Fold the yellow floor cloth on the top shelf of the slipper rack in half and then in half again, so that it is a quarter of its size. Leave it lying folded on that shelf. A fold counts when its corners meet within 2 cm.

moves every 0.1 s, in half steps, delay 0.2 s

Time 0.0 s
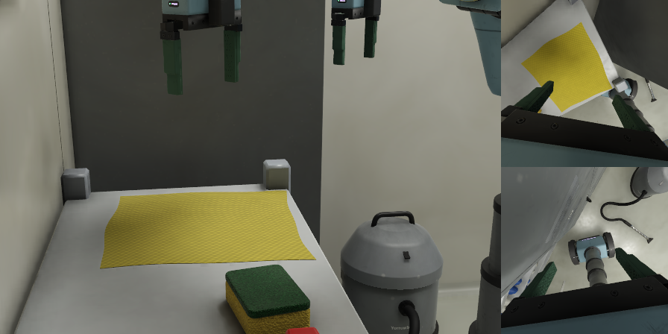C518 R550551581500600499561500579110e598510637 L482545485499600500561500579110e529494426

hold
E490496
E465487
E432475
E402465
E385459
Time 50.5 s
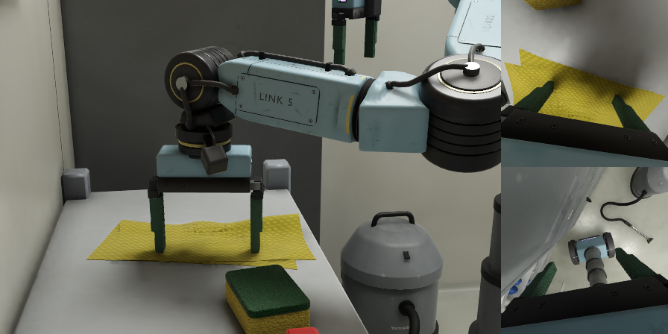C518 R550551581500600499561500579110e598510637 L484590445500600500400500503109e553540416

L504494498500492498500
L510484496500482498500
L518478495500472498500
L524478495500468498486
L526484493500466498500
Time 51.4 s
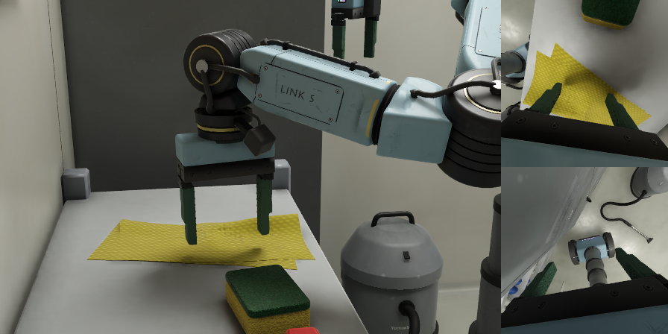C518 R550551581500600499561500579110e598511637 L492585443501600501407501464082e560543415

L528502493500466500488e528510497
L528508491500466498500
L526508493500466498500
L524512495500468500500
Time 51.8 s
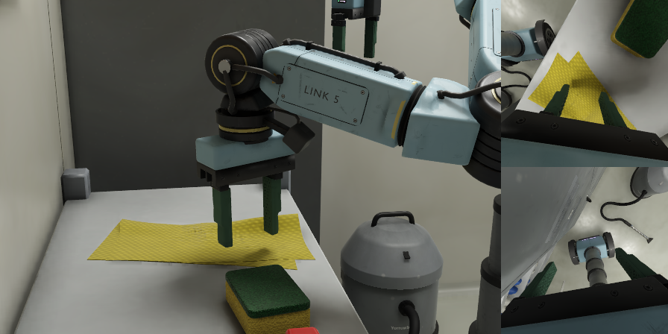C518 R550551581500600499561500579110e598511637 L499585441502600501419502441056e566545414

L520514495500472500500
L514516497500478500500
L508516498500486500500
L504510500500492500500
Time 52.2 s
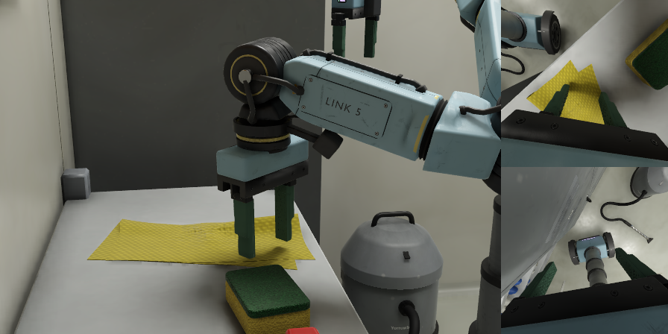C518 R550551581500600499561500579110e598511637 L503587440501600502432502426056e571548415

hold
L500500500
hold
L500502498
L500506500
L500510500
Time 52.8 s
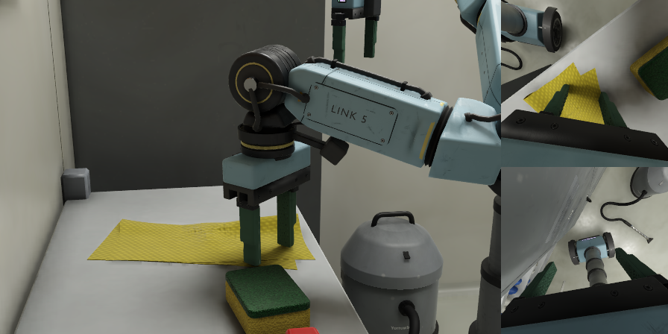C518 R550551581500600499561500579110e598511637 L504589440501600502436502423056e572550416

L500510500
L500508500
hold
L500506500
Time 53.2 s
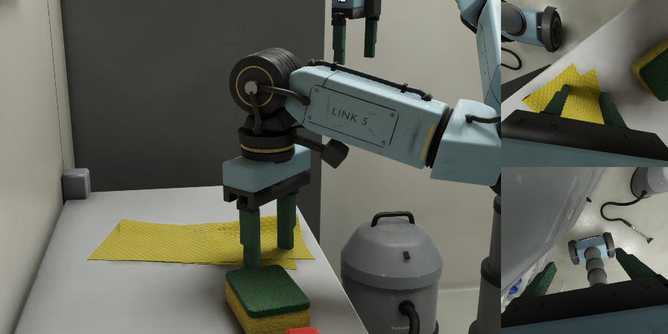C518 R550551581500600499561500579110e598511637 L504590440501600501436501423056e573550416

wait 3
L498506498
L496504496500500498496
L496504494
L496504494502500500494
L498506496
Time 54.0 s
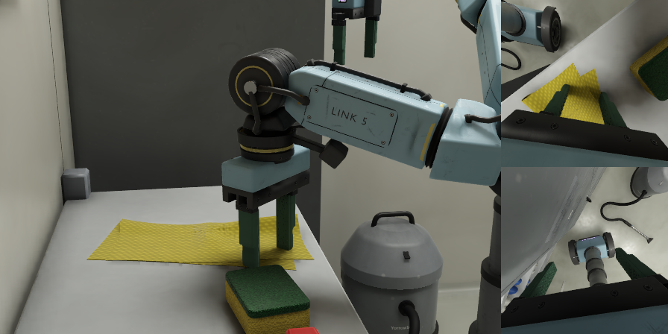C518 R550551581500600499561500579110e598511637 L503590439501600501436501423052e572550416

L498504498500500498496
hold
hold
hold
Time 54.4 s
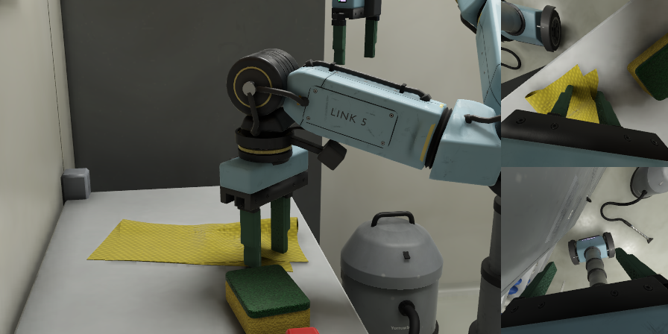C518 R550551581500600499561500579110e598511637 L502590439501600501436502423042e572550416

L500506498
hold
hold
L500504500
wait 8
L502506500
hold
L500504498
hold
hold
